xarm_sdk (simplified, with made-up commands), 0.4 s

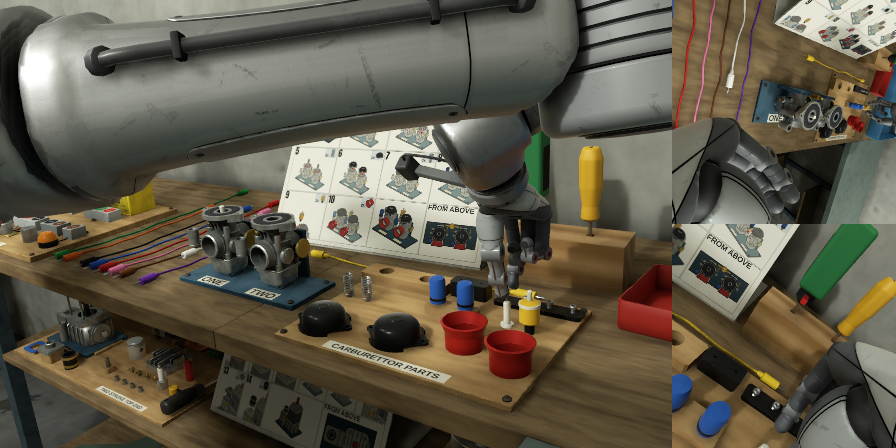R 654 -336 887, 0 0 -100, 100 -1 0, 8, tips 16 33 134, 17 68 135, 7 47 80, -11 43 71. L 576 360 1089, -58 -80 18, -27 39 88, 22, tips 15 -31 134, 25 -69 136, 6 -70 135, -11 -70 131. Base. Camera -33 -636 1204, 74 60 -30, 61 -79 -8
right.set_servo_cartesian([653.9, -335.6, 887.0, -180.0, -0.1, 89.6])
right.set_gripper_position(68)
right.move_thumb(15.7, 32.9, 134.0)
right.move_index(16.9, 67.7, 135.4)
right.move_middle(6.6, 46.9, 80.4)
right.move_ring(-10.7, 43.4, 71.2)
left.set_servo_cartesian([575.9, 360.3, 1089.0, 78.5, -26.0, -30.7])
left.set_gripper_position(180)
left.move_thumb(15.4, -31.4, 134.4)
left.move_index(24.8, -69.0, 135.6)
left.move_middle(6.3, -70.0, 135.4)
left.move_ring(-11.2, -70.2, 131.3)
base.move(0.0, 0.0, 0.0)

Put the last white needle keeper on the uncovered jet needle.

right.set_servo_cartesian([654.3, -336.2, 861.0, -180.1, -0.1, 89.6])
right.set_gripper_position(69)
right.move_thumb(15.5, 32.9, 133.9)
right.move_index(16.5, 67.6, 135.4)
right.move_middle(6.2, 47.1, 79.6)
right.move_ring(-10.7, 43.3, 71.3)
left.set_servo_cartesian([576.0, 360.2, 1089.1, 78.5, -26.0, -30.7])
left.set_gripper_position(181)
left.move_thumb(15.5, -31.8, 135.2)
left.move_index(24.8, -69.2, 135.6)
left.move_ring(-11.2, -70.5, 131.3)
base.move(0.0, 0.2, 0.0)
